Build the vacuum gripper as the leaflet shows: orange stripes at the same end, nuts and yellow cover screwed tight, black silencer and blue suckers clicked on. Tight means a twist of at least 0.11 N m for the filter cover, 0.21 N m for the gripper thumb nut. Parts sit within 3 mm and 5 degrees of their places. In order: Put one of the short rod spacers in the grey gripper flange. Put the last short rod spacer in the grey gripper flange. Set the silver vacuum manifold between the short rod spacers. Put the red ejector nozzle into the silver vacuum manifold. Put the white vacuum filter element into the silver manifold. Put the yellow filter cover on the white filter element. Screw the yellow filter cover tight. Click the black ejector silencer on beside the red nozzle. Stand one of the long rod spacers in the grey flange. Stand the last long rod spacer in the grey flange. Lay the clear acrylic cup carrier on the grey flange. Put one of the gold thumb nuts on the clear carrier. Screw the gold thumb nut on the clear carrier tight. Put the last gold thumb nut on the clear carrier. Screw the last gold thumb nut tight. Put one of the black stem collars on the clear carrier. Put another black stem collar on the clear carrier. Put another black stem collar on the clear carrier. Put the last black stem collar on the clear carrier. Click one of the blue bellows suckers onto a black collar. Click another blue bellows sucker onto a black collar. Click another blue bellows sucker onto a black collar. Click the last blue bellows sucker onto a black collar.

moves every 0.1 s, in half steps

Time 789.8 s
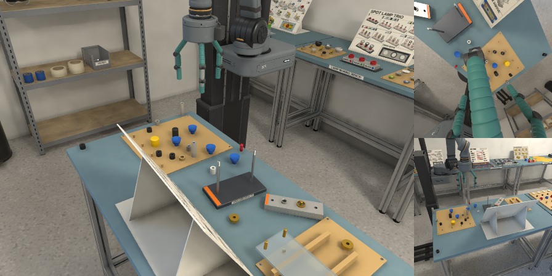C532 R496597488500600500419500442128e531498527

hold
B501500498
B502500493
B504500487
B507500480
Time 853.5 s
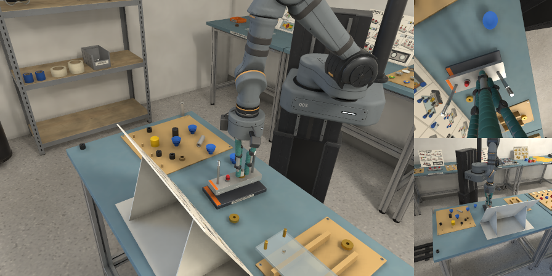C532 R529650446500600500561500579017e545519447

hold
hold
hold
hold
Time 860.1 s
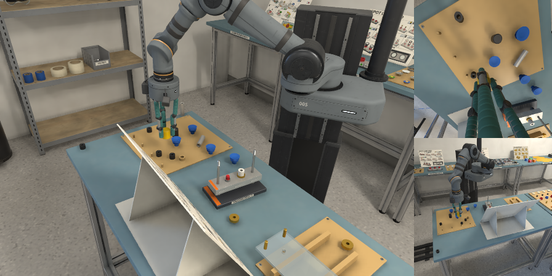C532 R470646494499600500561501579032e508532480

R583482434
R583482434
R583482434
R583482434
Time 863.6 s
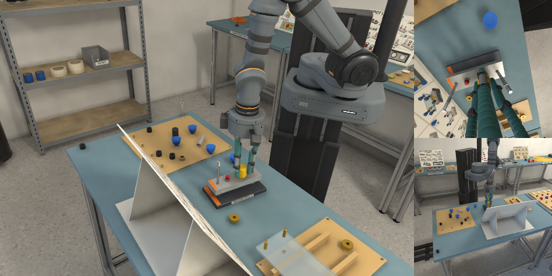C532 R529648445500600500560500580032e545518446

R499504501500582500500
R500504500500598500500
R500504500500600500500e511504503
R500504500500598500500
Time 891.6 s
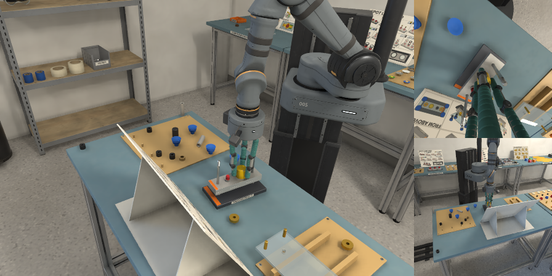C532 R529650445500600500595500530032e546519446

hold
hold
R500500500500548500500
R500500500500590500500
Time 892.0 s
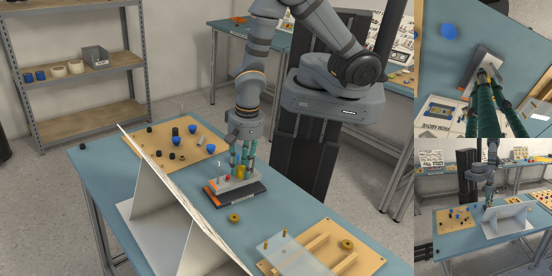C532 R529650445500600500599500516032e546519446

R499500501500568500500
hold
hold
hold
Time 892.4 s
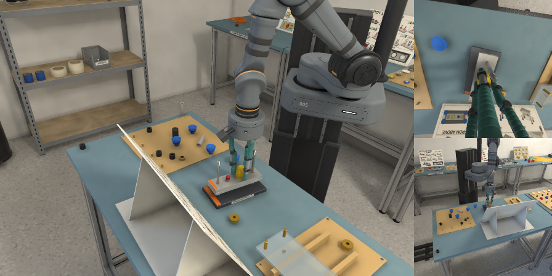C532 R530650445500600500599500487032e546520447

R499500501500502500510
R499500501501502501504
R499494501
R500486500
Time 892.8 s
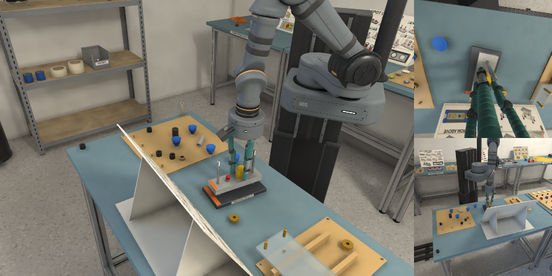C532 R529649446500600500599500486036e546519446

R500472500
R501456501
R497452506499500499503
R491458511
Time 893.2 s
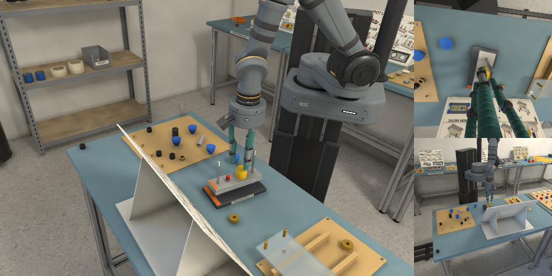C532 R529640446500600500599500486038e552513448

R484470521
R474484531500500500500
R467496543
R458504557
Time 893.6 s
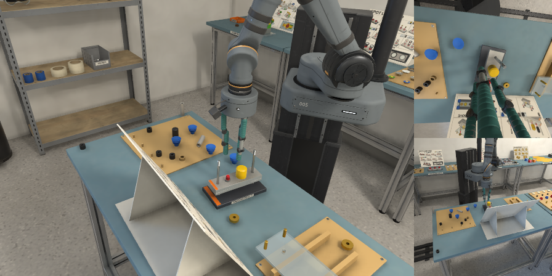C532 R523637454500600500599500486039e551511452

R449508565
R443510574
R442510578
R440510579
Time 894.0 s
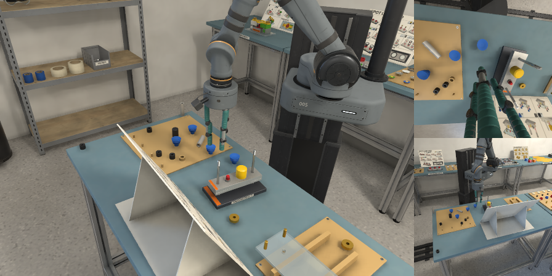C532 R511639470500600499599500486039e541514462

R439510578
R439510578
R439510581
R439508581
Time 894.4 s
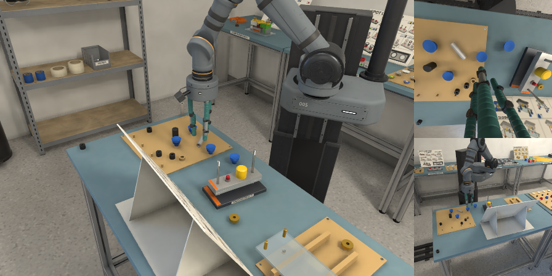C532 R498641488501600500599499486039e530519473

R438508582
R438510582
R439510581
R438510579
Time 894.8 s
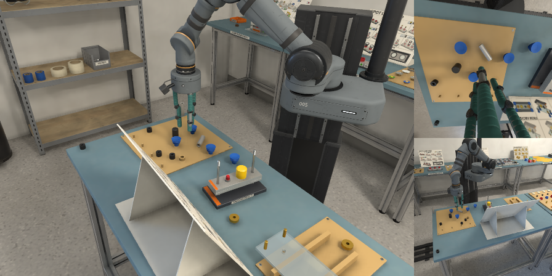C532 R486643504501600499599499486039e519525485

R442510575
R451510564
R461512552
R472520538
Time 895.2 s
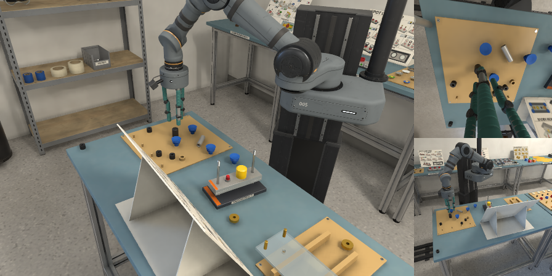C532 R474646519501600499599499486039e511532495

R483526522
R493524510
R497516503
R500508500
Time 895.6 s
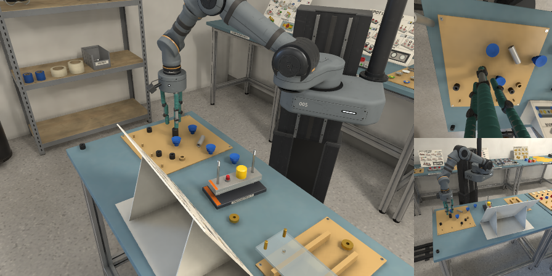C532 R473651521500600500599500486039e508536498

hold
hold
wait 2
R501508499
R504520499
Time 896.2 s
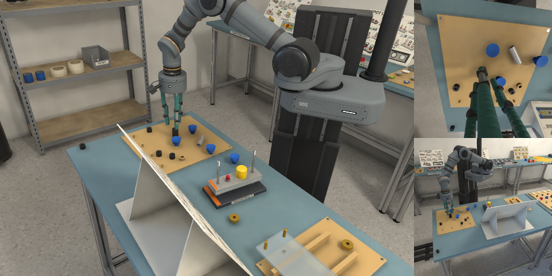C532 R473652521500600500599500486039e508536498

R504534499
R503544500
R500538500
R500526500
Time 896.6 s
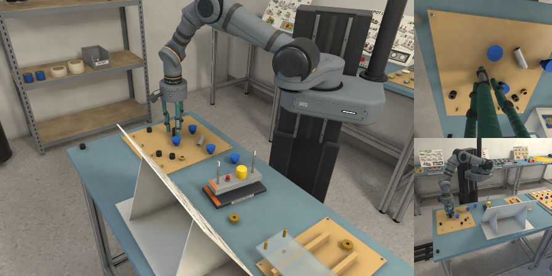C532 R473660521500600500599500486039e506542499

hold
R500502500
hold
R500500500500500500478
Re504508496
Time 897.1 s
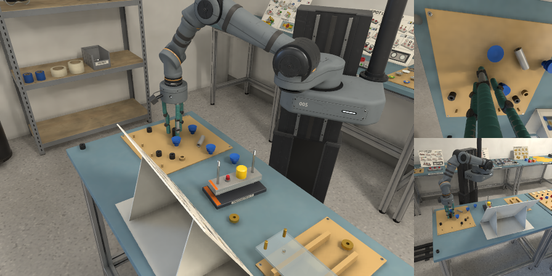C532 R474661521500600500599500486039e506543499

hold
hold
hold
hold
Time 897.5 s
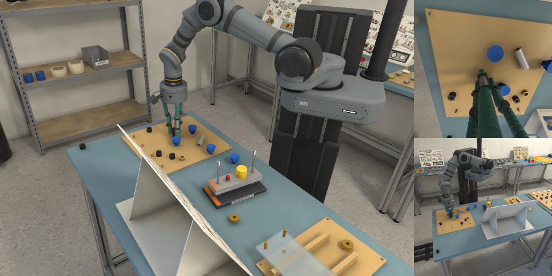C532 R474661521500600500599500486025e506544499

hold
hold
hold
hold
R500492500
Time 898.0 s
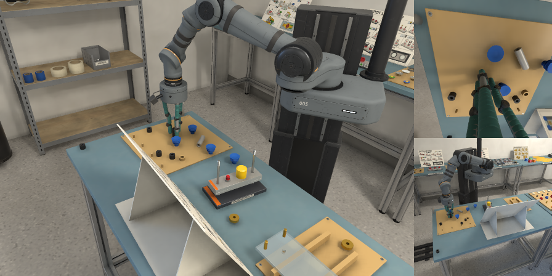C532 R473661521500600500599500486024e506544499

R500478500
R501462499
R503452494
R509454486500498500500
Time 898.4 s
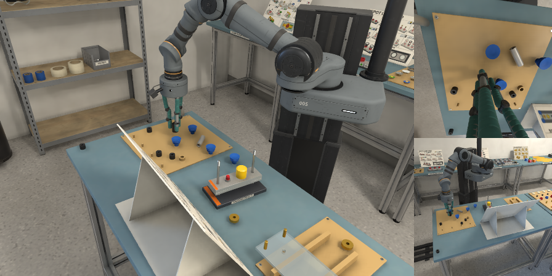C532 R474653521500600500599500486024e509538497

R515462475
R523472461
R529480447500498497500
R540484431
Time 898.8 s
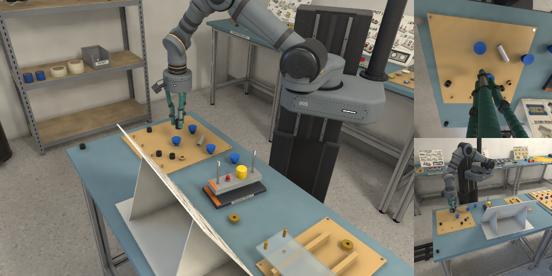C532 R478647512499600500599501487024e514531490

R547484419
R551482412500498500500
R551482409
R553482408499496499500
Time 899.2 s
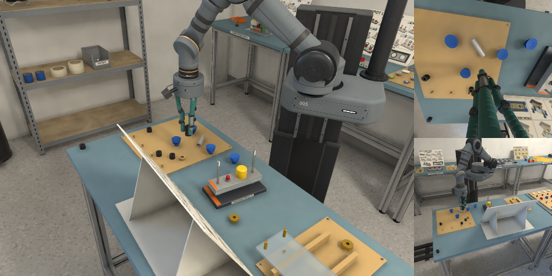C532 R489643494499600501599501489024e523523477

R551482409
R551482409500498497500
R553482408500498497500
R553482408499496499500
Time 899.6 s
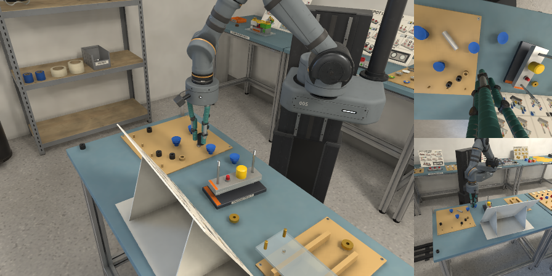C532 R500639473500600501600501491024e534517464

R551482409
R551482409499498499500
R551484412
R547486422499498499500
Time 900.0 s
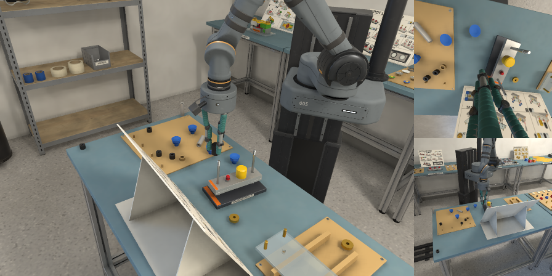C532 R510635456499600500600501492024e545512452

R538490433499496499500
R528500448
R519512462
R513530476
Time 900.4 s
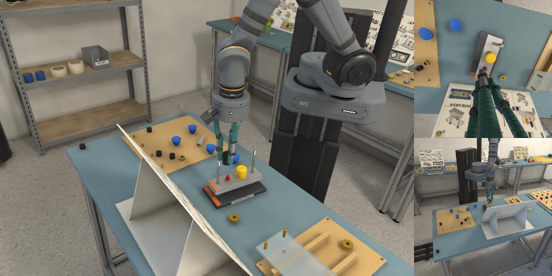C532 R518635442500600500600500494024e550512445

R507542487
R502540496
R500528500
R500512500
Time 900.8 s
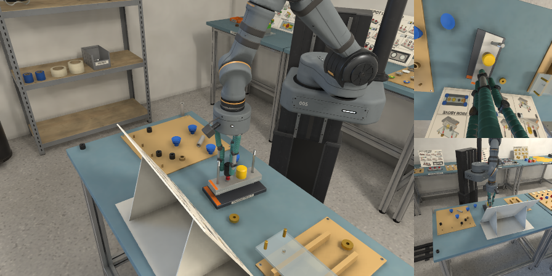C532 R519643440500600500600500494024e546517444

hold
hold
hold
hold
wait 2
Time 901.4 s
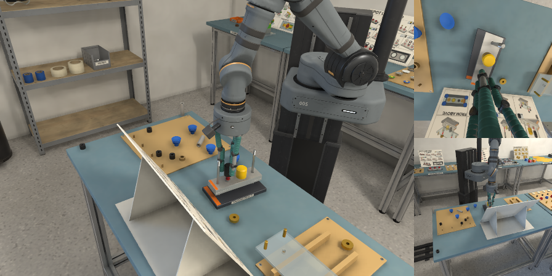C532 R519643440500600500600500494024e546517444

R500506500500498500500
R499512501
R499516501
R500518500
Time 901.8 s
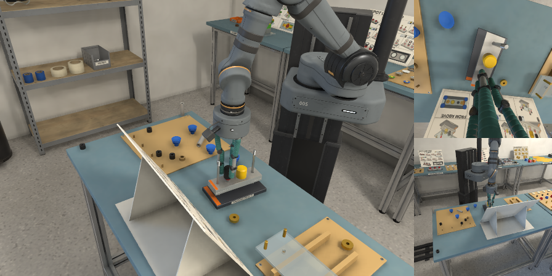C532 R519646440500600500600500495024e544518444

R500518500
R500514500
hold
hold
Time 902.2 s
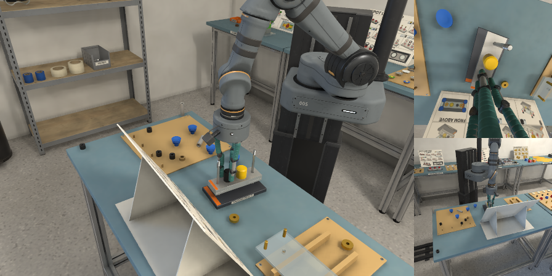C532 R519648440500600500600500495024e542521443

hold
hold
R500504500
R500510500
R500512500
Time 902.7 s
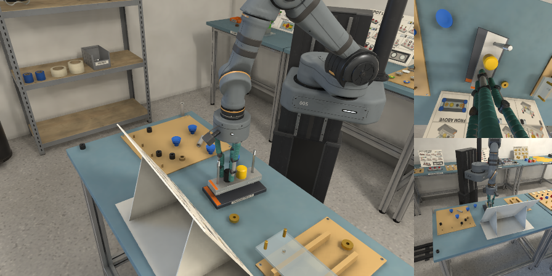C532 R519649440500600500600500495024e542521443

R500518500
R500522500
R500524500
R500524500
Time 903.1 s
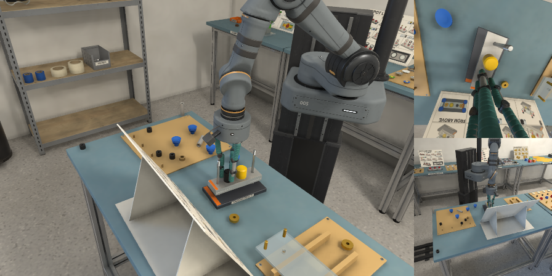C532 R519649440500600499600500495024e542521443

hold
R500518500
R500510500
R500502500501500499504
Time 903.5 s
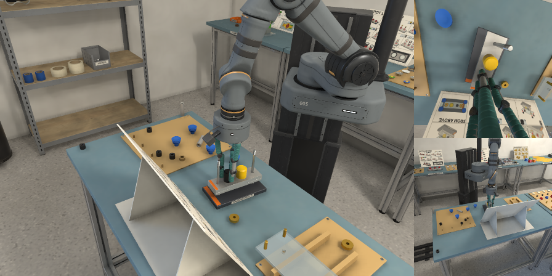C532 R519649440500600500600500495024e542521443

R500496500
hold
hold
R500496500500500500500
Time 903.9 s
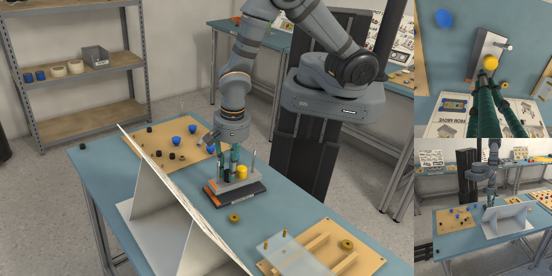C532 R519649440500600500600500495024e542521443

hold
R501496501
hold
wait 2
R500496500
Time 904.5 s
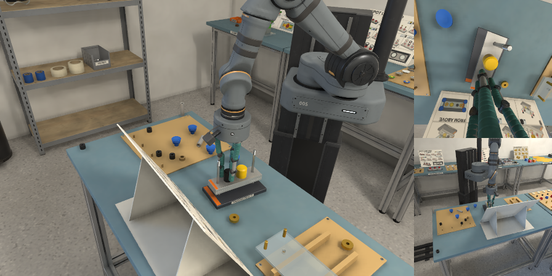C532 R519649440500600500600500495024e543521443

hold
R500496500
hold
hold
R500502500
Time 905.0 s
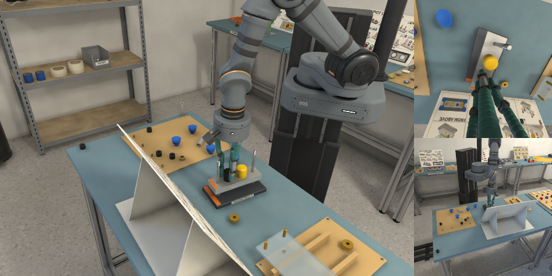C532 R519648440500600500600500495024e543520443

R501504501
R501502501
R500500500
hold
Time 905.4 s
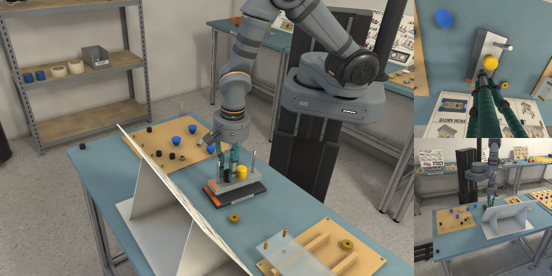C532 R519649440500600500600500495024e542521443

hold
R500500500500500500510
R500500500500500500508
hold
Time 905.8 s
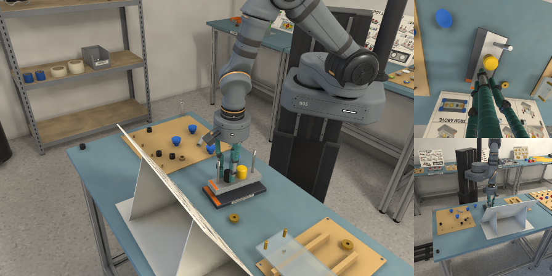C532 R519649440500600500600500495029e542521443

hold
R500496500
R500486500
R501470501
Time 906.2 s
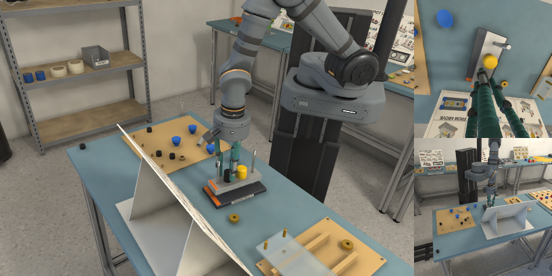C532 R519648440500600500600500495032e543520443

R501456501500502500500
R498452507500504500500
R495458515
R491470528501504499500
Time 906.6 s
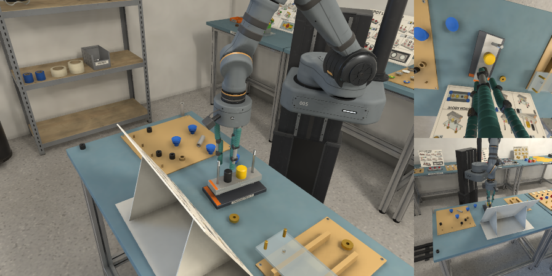C532 R518637442499600500600501493032e549513445

R485484542501504499500
R479494559500504500500
R473500579499506499500
R468504591500508500500
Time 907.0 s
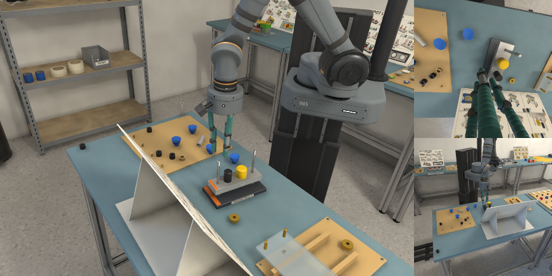C532 R513636457500600499599500489032e546512453

R467506596501508499500
R467504596501506499500
R468504597501506501500
R468504597501508501500
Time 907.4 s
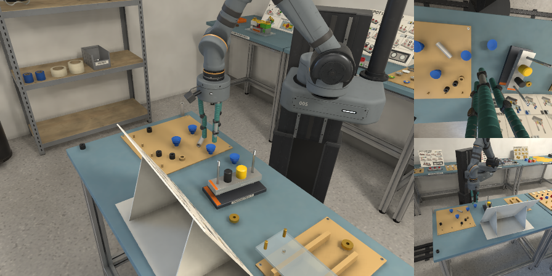C532 R507637478500600500599500484032e538514466

R468504597500508500500e475520557
R465504597500508500500e475522557
R467504598501508501500e471516559
R467504598503506500500e465516559
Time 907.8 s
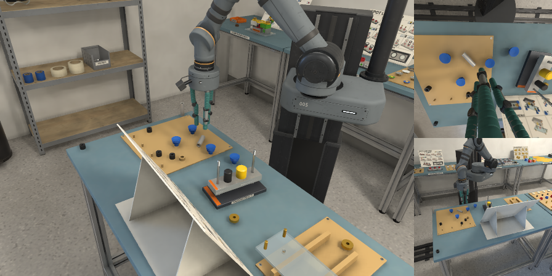C532 R500638497500600499598500478032e532517479

R467506598503506500500e468520559
R465504597501508501500e473524559
R468504597501508501500e472526560
R470504598501508501500
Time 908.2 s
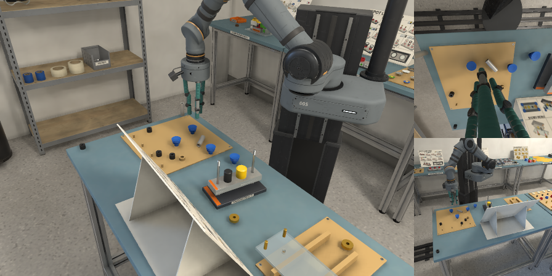C532 R493639521501600500596499473032e525522492

R465504600501508501500
R464504598500508500500
R467504598501506501500
R467504598500506503500
